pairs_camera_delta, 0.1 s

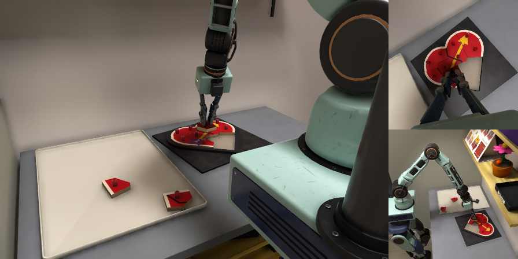R 42 -35 934, -9 73 68, 97 -8 22, 12. Base. Camera 1227, 2 -91 -41

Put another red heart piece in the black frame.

position x=+28 y=+11 z=+21 rotation rx=+0.2 ry=+4.7 rz=+1.7 grip=-6
